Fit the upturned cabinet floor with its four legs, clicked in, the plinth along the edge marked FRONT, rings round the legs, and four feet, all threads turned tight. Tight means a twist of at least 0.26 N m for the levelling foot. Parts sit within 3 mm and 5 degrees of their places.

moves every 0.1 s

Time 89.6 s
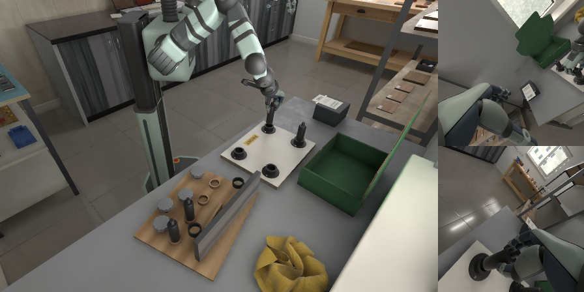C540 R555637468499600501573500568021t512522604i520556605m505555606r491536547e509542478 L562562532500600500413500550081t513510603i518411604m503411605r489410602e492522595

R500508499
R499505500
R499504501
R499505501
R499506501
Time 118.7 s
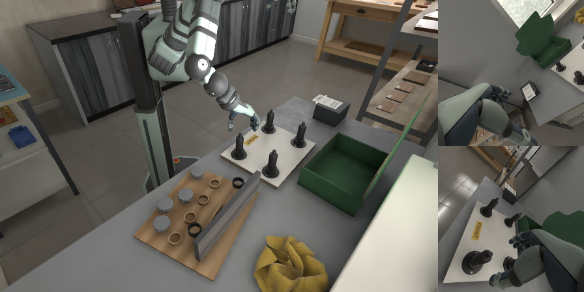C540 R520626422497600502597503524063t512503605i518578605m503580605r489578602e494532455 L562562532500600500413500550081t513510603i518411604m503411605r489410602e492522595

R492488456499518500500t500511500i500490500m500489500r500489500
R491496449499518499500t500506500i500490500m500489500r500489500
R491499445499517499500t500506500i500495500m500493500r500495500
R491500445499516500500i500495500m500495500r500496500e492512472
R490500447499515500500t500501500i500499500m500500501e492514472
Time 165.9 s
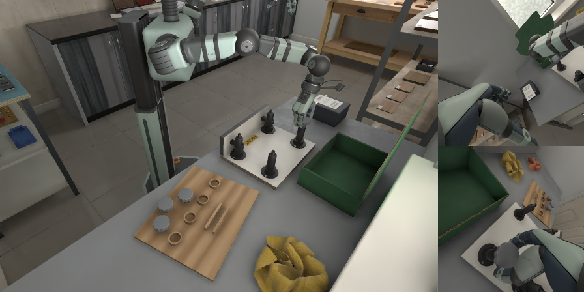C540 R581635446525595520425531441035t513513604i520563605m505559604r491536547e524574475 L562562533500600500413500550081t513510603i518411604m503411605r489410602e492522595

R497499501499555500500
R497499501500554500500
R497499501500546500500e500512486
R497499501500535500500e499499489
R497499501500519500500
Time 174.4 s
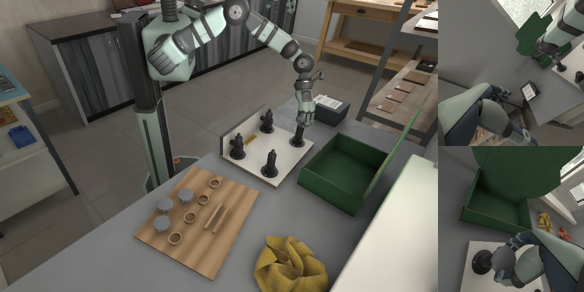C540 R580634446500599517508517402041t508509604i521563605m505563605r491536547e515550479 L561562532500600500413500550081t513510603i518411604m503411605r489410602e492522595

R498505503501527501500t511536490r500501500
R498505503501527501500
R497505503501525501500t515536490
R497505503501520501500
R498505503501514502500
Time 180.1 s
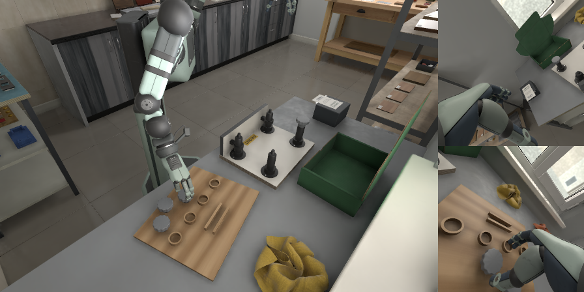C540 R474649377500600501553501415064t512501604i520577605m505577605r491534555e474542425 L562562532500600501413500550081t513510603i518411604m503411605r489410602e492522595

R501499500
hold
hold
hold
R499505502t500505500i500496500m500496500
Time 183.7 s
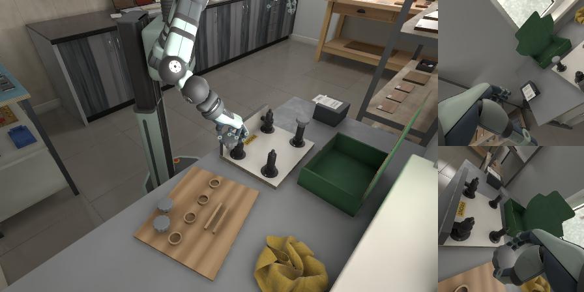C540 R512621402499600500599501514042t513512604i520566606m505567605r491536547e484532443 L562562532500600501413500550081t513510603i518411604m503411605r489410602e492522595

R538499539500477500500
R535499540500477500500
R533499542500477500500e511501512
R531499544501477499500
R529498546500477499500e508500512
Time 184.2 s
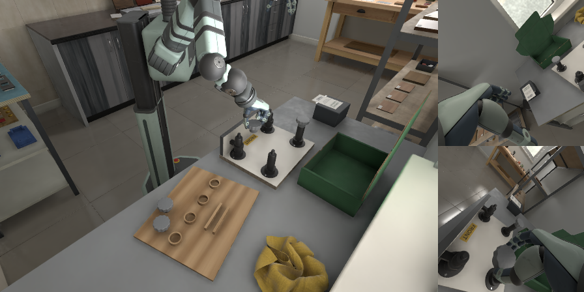C540 R532621423499600500584501555042t513512604i520566606m505567605r491536547e492533451 L562562532500600501413500550081t513510603i518411604m503411605r489410602e492522595

R526499548500477500500e508500513
R525499551500477500500
R525499554500479499500
R524500558501480499500
R522502556501480500500
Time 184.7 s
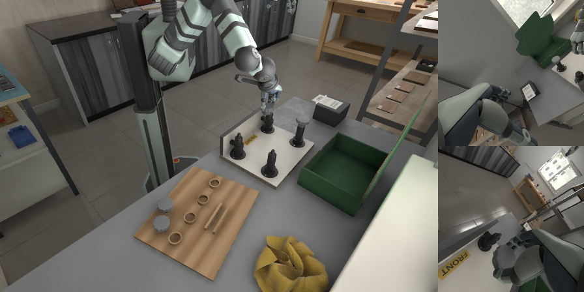C540 R547621451500600500555500584042t513512604i520566606m505567605r491536547e498534461 L562562532500600501413500550081t513510603i518411604m503411605r489410602e492522595

R519505549500480500500t500518497i500491499r500501500
R514506536500482500500
R508507523500484499500e509510497
R504506513501487499500
R501505506501490499500
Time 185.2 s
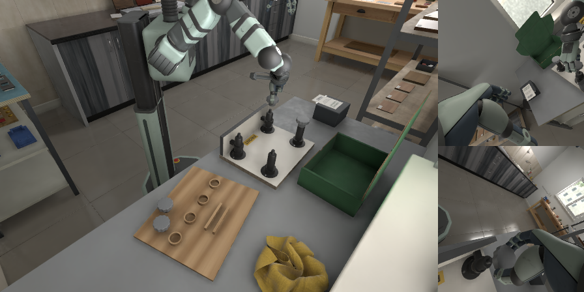C540 R554624468500600500526500597042t512512604i521566606m506567605r491537547e504539465 L562562532500600500413500550081t513510603i518411604m503411605r489410602e492522595

R500506502500493500500
R499506502
R499503501500499500500
R499501501
hold
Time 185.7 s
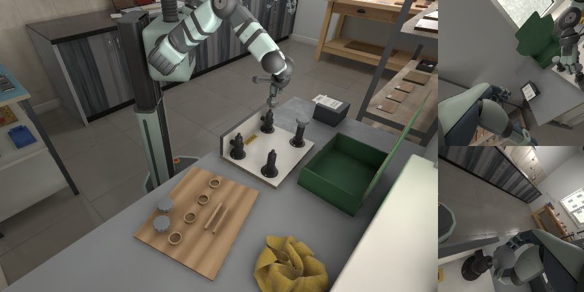C540 R554627469500600500519500598042t512512604i521566606m506567605r491537547e506541464 L562562532500600500413500550081t513510603i518411604m503411605r489410602e492522595

hold
Rt502518497
hold
hold
R497501500
R496504500500500501500
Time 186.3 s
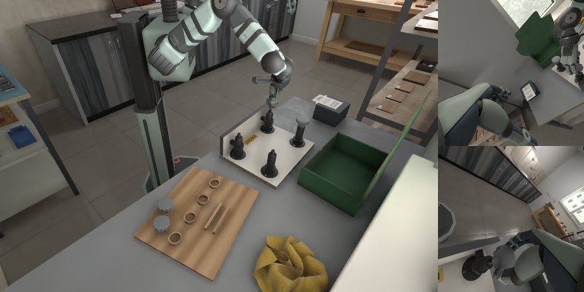C540 R554627469500600500519500598042t512512604i521566606m506567605r491537547e507541464 L562562532500600500413500550081t513510603i518411604m503411605r489410602e492522595

R497505501
R498505501
R499504501t503518497i498491498
R499503500
R499503501
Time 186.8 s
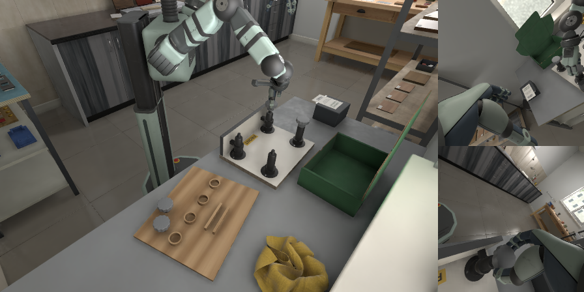C540 R554630469499600500519500598042t513512604i520566605m506567605r491537547e508543464 L562562532500600500413500550081t513510603i518411604m503411605r489410602e492522595

R498504501
R498504501
R499504500500502500500
R499502500500510500500
R499500500500521500500
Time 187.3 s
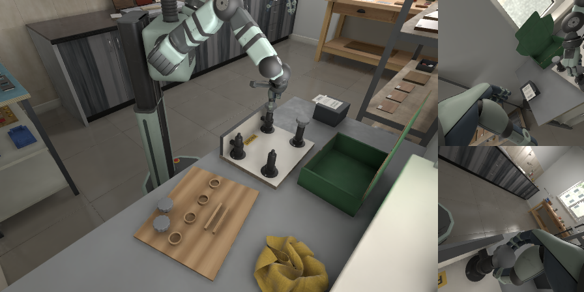C540 R553632469499600500529500596042t513512604i520566605m506567605r491537547e508543465 L562562532500600500413500550081t513510603i518411604m503411605r489410602e492522595

R499501501500538500500
R499501501499551500500
R498501500499557501500
R498501500500559501500
R498502500500559500500e481486546
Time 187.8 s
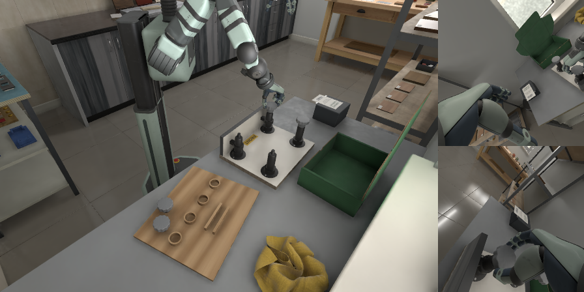C540 R553632469499600501595501531042t513512604i520566605m506567605r491537547e499532480 L562562532500600500413500550081t513510603i518411604m503411605r489410602e492522595

R498502501499558500500e478487538
R497502501499555501500e481490527
R498502500500554500500e489496517
R498502500500555500500e501502507
R498502501499558500500e514509495
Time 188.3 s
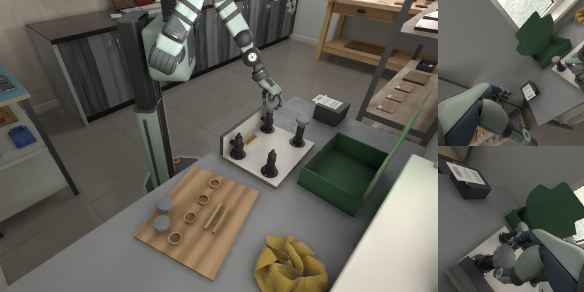C540 R553632469500600501583501444042t513512604i520566605m506567605r491537547e491528492 L562562533500600500413500550081t513510603i518411604m503411605r489410602e492522595

R499502501499560500500e525516490
R499501501500561500500
R498501501500551500500e525522506
R498501501500536500500
R498502501501520500500
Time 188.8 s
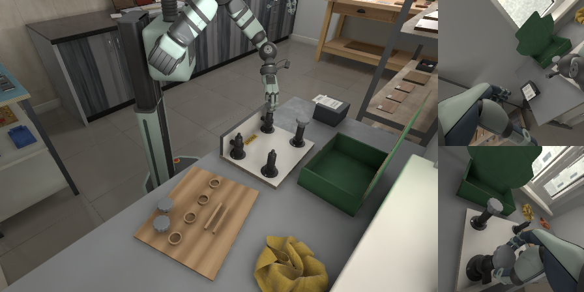C540 R553632469501600500501500400042t513512604i520566605m506567605r491537547e502536491 L562562533500600500413500550081t513510603i518411604m503411605r489410602e492522595

hold
hold
hold
R499499500500500500500
hold
R499500500
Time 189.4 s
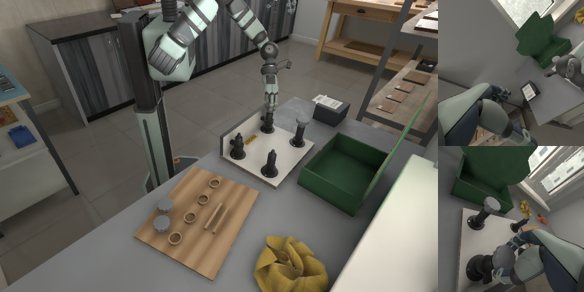C540 R553632469502600500498500400042t513512604i520566605m506567605r491537547e503537492 L562562532500600500413500550081t513510603i518411604m503411605r489410602e492522595

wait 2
R499501501500499500500t500509499i499496500m500496500
R499501501500498501500t500499500i500499500m500499500
R499501501500496501500i500501500m500501500
R499501501500494500500
R499501501501486500500t500499500i500501500m500501500
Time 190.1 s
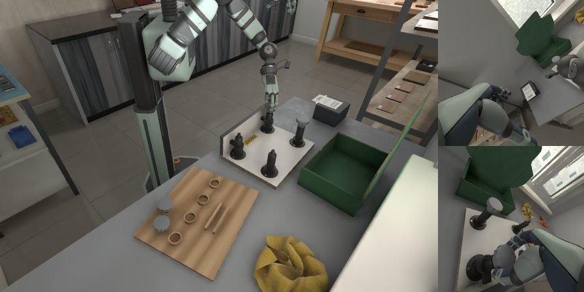C540 R553632469501600500506500400046t513510604i520568605m505569605r491537547e502536492 L562562532500600500413500550081t513510603i518411604m503411605r489410602e492522595

R499500500502475501500i500501500m500501500
R500500499504460502500t500495500i500504500m500505500
R501499499506449503500i500505500m500505500r500499504
R500499499507443505500t499497500i500503500
R500500499506443506500m500501500r500499504
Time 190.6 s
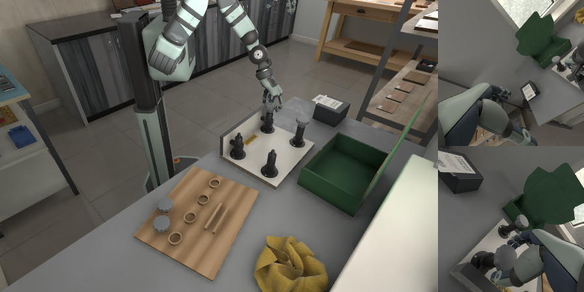C540 R553632469491599506578511438055t513506604i520573605m505574605r491536550e494528479 L561562533500600500413500550081t513510603i518411604m503411605r489410602e492522595

R501501500504443507500m500499500r500499504
R501501501502442507500r500499504
R500501501501442508500r500499503
R498502502499442508500r500499502
R498502502497441507500
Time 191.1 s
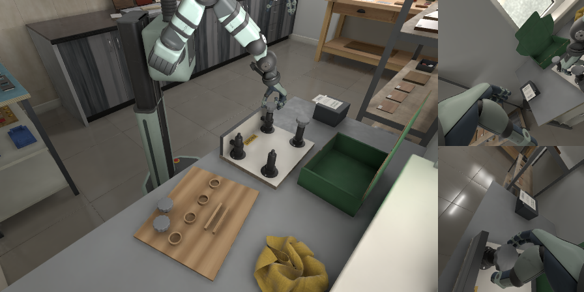C540 R553634469476597490589526537055t512505604i520573605m505573605r491534555e492530458 L562562532500600500413500550081t513510603i518411604m503411605r489410602e492522595

R498502502496442506500
R498501502497443503500
R497500502499442501500
R497499501499442500500
R497499500500442499500
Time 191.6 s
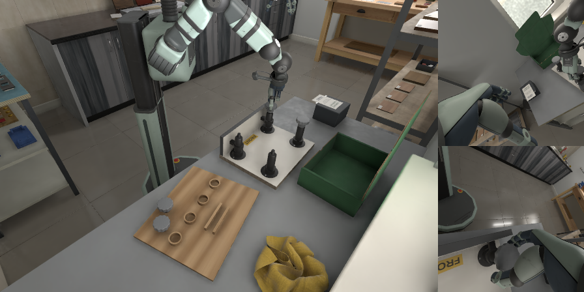C540 R553634469497595469510531594055t512506604i520573605m505573605r491534555e499535460 L562562532500600500413500550081t513510603i518411604m503411605r489410602e492522595

R497500500500443499500
R498500500500442500500
R498500500500442500500
R498500500500442500500
R498500500500443499500
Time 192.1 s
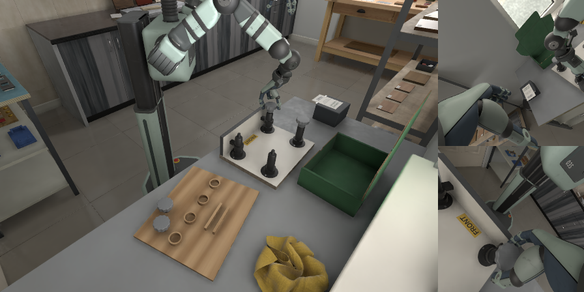C540 R554634469526595483422531554055t512506604i520573605m505573605r491534555e507539473 L562562532500600500413500550081t513510603i518411604m503411605r489410602e492522595

R498500500500445499500
R498499499500454500500
R499499500500467500500
R499500500500483500500
R499500499500494500500
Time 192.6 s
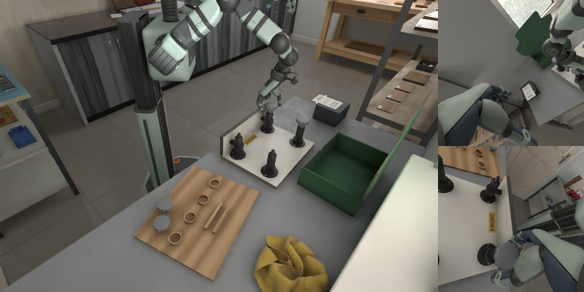C540 R554634469531595501405531498055t512506604i520573605m505573605r491534555e508542488 L562562533500600500413500550081t513510603i518411604m503411605r489410602e492522595

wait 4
R498500500
hold
hold
hold
R498499500500501500500t500504500i500495500m500497500
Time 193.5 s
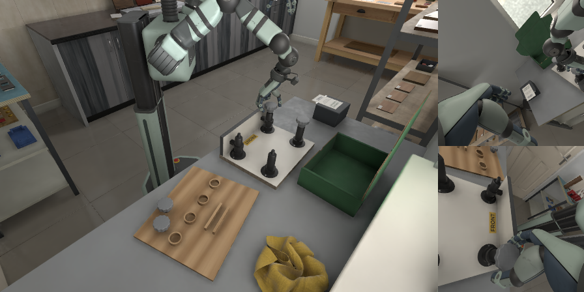C540 R554634469531595501405531499054t512506604i520573605m505573605r491534555e508542489 L562562532500600500413500550081t513510603i518411604m503411605r489410602e492522595

R498498500500503500500t500505500i500494500m500495500
R498498500500503500500t500505500i500494500m500495500
R499499500500503500500t500505500i500495500m500495500
R499500501500503500500t500504500i500495500m500495500
R498500501500503500500t500499500i500495500m500495500
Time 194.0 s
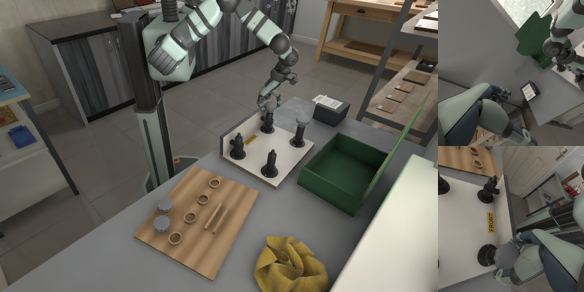C540 R554634469531595499405531504041t512511605i520564605m505565605r491534555e508542487 L562562532500600500413500550081t513510603i518411604m503411605r489410602e492522595

R498500500500503500500i500495500m500495500
R498499500500503500500i499500500m500495500
R499499500500503500500i500501500m500495500
R499499500500505499500m500495500
R499500501500514500500m500495500
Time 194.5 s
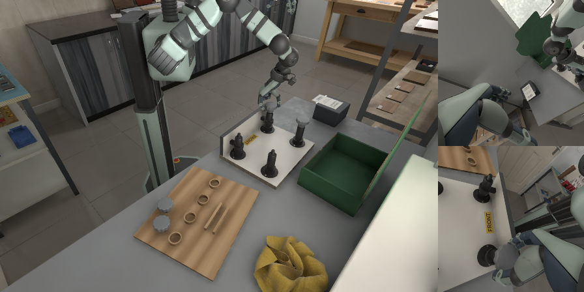C540 R553634469531595496406531512040t512509604i520563605m505559606r491534555e508542486 L562562532500600500413500550081t513510603i518411604m503411605r489410602e492522595

R499499501500527500500t501506500i500498500m500498499
R500499501500541500500t501512499i499496499m500497498r500500498e497495465
R500499500500552500500t502510499
R500499500500557500500t502510499m500496498r500500497
R500499501500558500500t503510499i500495500m500494498
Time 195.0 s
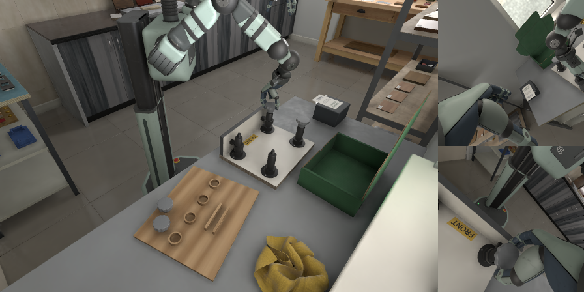C540 R554634469517595474448531579037t511512604i520562605m505559605r492534553e506539470 L562562532500600500413500550081t513510603i518411604m503411605r489410602e492522595

R500499501500558500500t503512499m500492498r500500498
R499499500500558500500t503514498i499493499r500500498
R499498500500559500500t503516498m499491498r500500498
R499499499500559501500t504516498i499493499m499490497r500500498
R499499499500559501500r500501498
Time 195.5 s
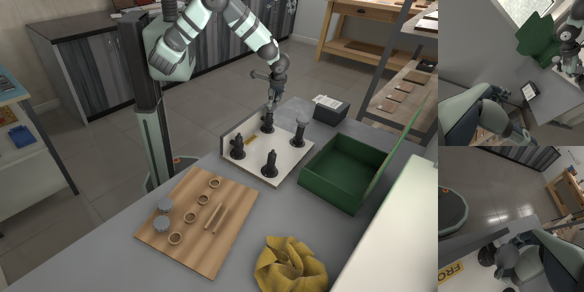C540 R553634469485595473545531584036t511512604i520562605m505559605r492534550e498534459 L562562532500600500413500550081t513510603i518411604m503411605r489410602e492522595

R499499499499558500500r500501498
R499499499499558500500e491493501
R498499499500557500500
R498499499500557500500r500501499
R498499499499559501500
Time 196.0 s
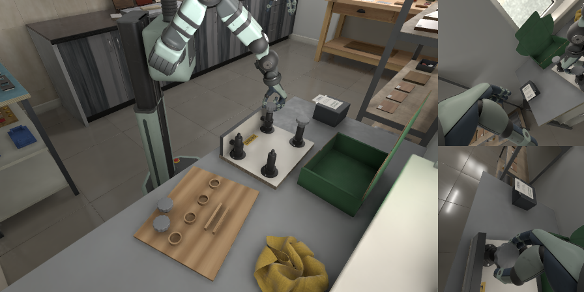C540 R553634469469595500595531501036t512512605i520562605m505559605r491535548e494531460 L562562532500600501413500550081t513510603i518411604m503411605r489410602e492522595

R498499499499559501500
R497499500499559500500
R497499500500558500500
R497499500500559500500
R497499500500558500500
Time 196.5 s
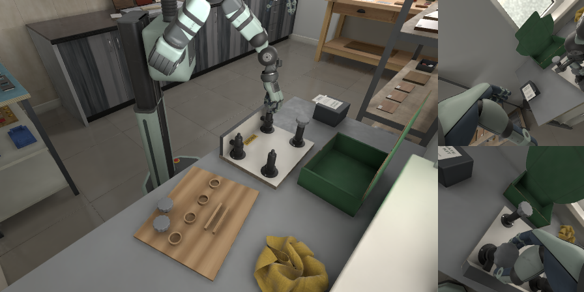C540 R553634469485595528545532417035t513512605i520562605m505559605r491536547e497531470 L562562532500600501413500550081t513510603i518411604m503411605r489410602e492522595

R498499500499559500500t502513498m500492497r500501499
R498499500500558500500t501511499i499494499m500493498
R498499501500558500500
R498499501500558500500t502513498i499493499
R498499501500559500500t503515497m500492497
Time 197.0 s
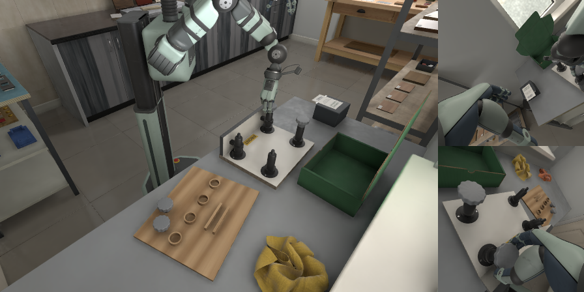C540 R553635469517595526448531421036t512512605i520562605m505559605r491537546e504537471 L562562532500600500413500550081t513510603i518411604m503411605r489410602e492522595

R498499501500559500500t503516497i499492498m500491497
R499499501500556500500
R499499500500547500500
R499499500500535500500
R499498499500519500500
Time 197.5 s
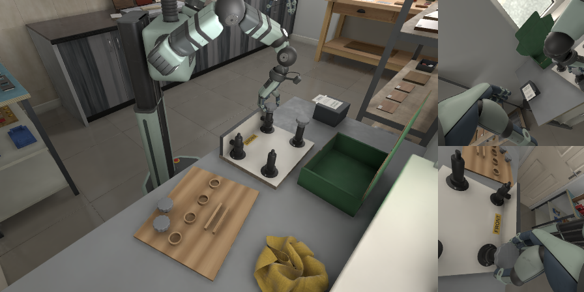C540 R553635469530595506406531486035t512512604i520561605m505558605r491537546e509545462 L562562532500600500413500550081t513510603i518411604m503411605r489410602e492522595

hold
R499498499499501499500t503514498i499494499m500492497
Rt503516497i499493499
hold
Rt502512498i499495499m500494498
R499498499500499500500t501504500i500498500m500498500
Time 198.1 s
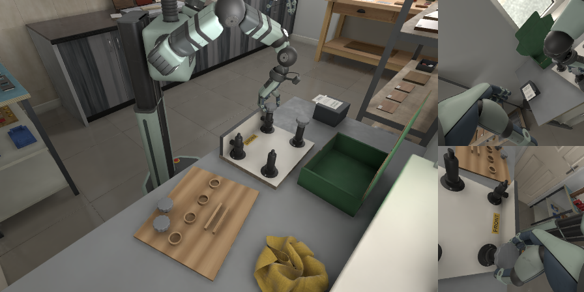C540 R553635469531595505406531488036t511512604i520562605m505559605r491537546e509545461 L562562532500600500413500550081t513510603i518411604m503411605r489410602e492522595

R499498499500497500500t500499500i500500499m500501500
R499499499500493500500i500501500
R499499500500487500500t500499500m500501500
R499499499500475500500m500501500
R499499499500463499500t500497500i500502500m500503500
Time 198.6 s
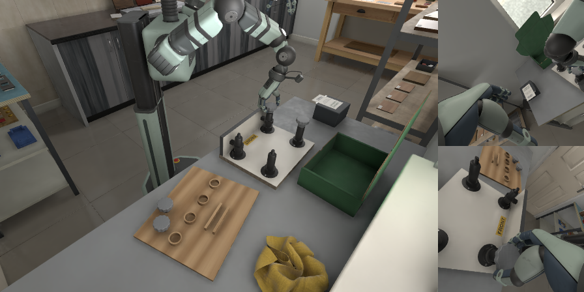C540 R553635469529595511411531468040t511510604i520564605m504560605r491537546e508544464 L562562532500600500413500550081t513510603i518411604m503411605r489410602e492522595

R499499499500453499500t500496500i500505500m500509500r500499502
R499499500500445500500t501497500i500506500m501509500r500499504
R500499500499442500500t501500500i500504500r500499504
R500500500500441500500t501502500r500499505
R500500500500443500500r500499504
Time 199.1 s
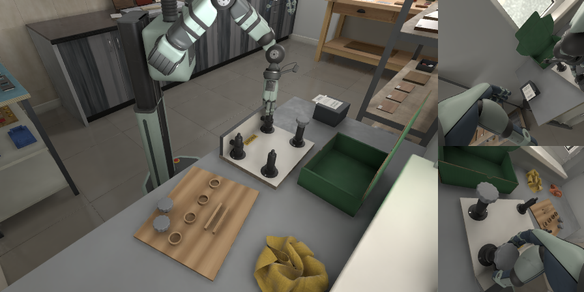C540 R553635469504595531487531406049t512508604i520570605m505570605r492535552e503536472 L562562532500600500413500550081t513510603i518411604m503411605r489410602e492522595

R500499500500442500500r500499504
R500499501500442500500
R500499501501442500500
R500499501501442500500
R500499501500442499500
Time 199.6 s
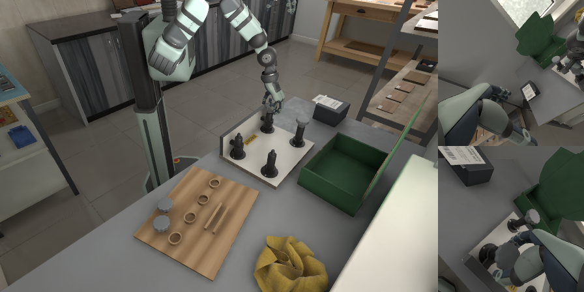C540 R553634469474595518577532444048t512509604i520570605m505570605r492534555e496530469 L562562532500600500413500550081t513510603i518411604m503411605r489410602e492522595

R500499501500443499500
R499499502500442500500
R499499502500442500500
R499499502500442499500
R498500502500442499500
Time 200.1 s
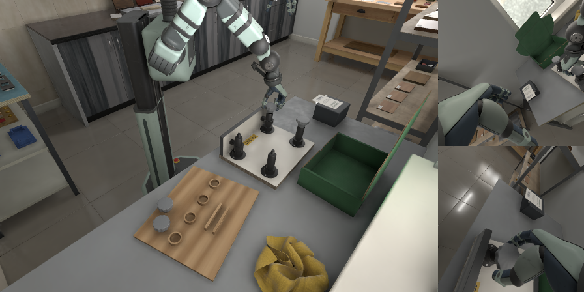C540 R553634469472595487586531540048t512509604i520570605m505570605r492534555e494531460 L562562532500600500413500550081t513510603i518411604m503411605r489410602e492522595

R498500501500442500500
R498500501500441500500
R498499501500441499500
R497499501500442499500
R497500501500443500500
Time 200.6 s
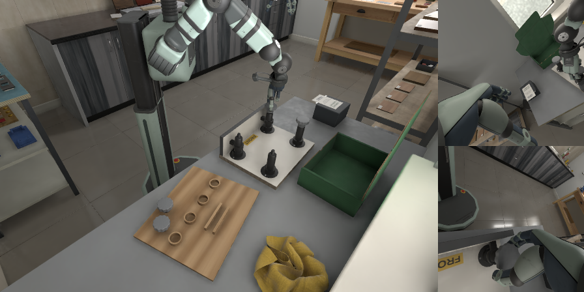C540 R553634469499595469505531595048t512509604i520570605m505570605r492534555e500536460 L562562532500600500413500550081t513510603i518411604m503411605r489410602e492522595

R497500501500442500500
R498500500500442499500
R498500500500443499500
R498500500500442499500
R498499499500442500500
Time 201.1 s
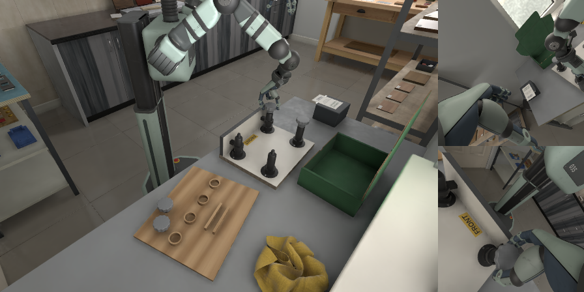C540 R553635469527595484419531549048t512509604i520570605m505570605r492534555e507540474 L562562532500600500413500550081t513510603i518411604m503411605r489410602e492522595

R498500499500444500500
R498500500500455499500
R499500500500467499500
R499499499500482500500
hold
